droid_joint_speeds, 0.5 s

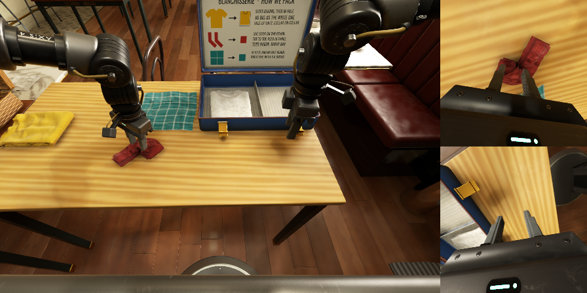R joints 122 26 -119 112 -66 22 93, 491 -198 173, 0 0 -100, -99 16 1, 43. L joints 109 28 -123 104 -71 10 134, 514 271 76, -3 13 -99, 48 87 10, 36. Torso joints 650. Base. Head 0 52. Camera 125 0 559, 61 0 -79, 0 -100 0

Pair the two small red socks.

[0.00, 0.00, 0.00, 0.00, 0.00, 0.00, 0.00, 0.61, 0.03, -0.18, -0.11, 0.00, -0.01, -0.04, -0.51, 0.68, 0.000, 0.000, 0.000, 0.000, 0.00, 0.00]
